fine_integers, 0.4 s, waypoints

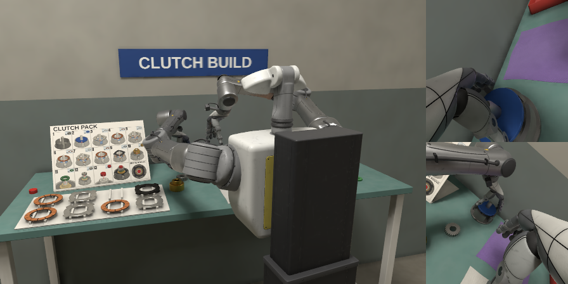R 562 15 213, 0 0 -100, 100 0 0, 104, tips 9 -10 133, 25 112 135, 7 113 135, -11 113 131. L 846 81 71, -3 2 -100, -59 81 3, 104, tips 10 1 135, 26 -127 128, 8 -116 134, -14 -132 125. Base. Camera -757 542 564, 90 -36 -25, -37 -93 0
56237,1475,21277,-22208,-22213,40,10370,876,-994,13308,2491,11222,13493,654,11266,13535,-1140,11306,13135,84581,8093,7106,9738,-29653,-358,10370,1006,64,13542,2598,-12657,12841,843,-11583,13353,-1359,-13199,12468,0,0,0

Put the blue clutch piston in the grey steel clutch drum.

56210,1491,21298,-22212,-22218,25,10370,877,-993,13308,2491,11221,13493,655,11266,13535,-1140,11305,13136,84599,8111,6800,9766,-29672,-330,9084,1291,-1939,13831,2602,-12653,12844,810,-9727,13473,-1355,-13197,12471,0,0,0
